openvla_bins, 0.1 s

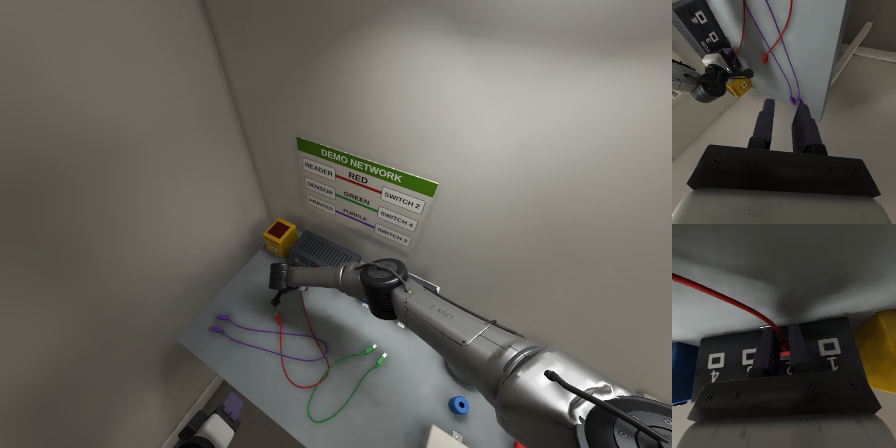R -112 190 884, 26 22 94, -86 -39 33, 15. L -226 389 522, 7 -3 100, -69 72 7, 25. Base. Head -36 50. Camera 838, 0 -65 -76

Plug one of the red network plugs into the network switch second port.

130 126 130 128 128 128 0 128 128 128 128 128 128 67 128 128 128 128 128
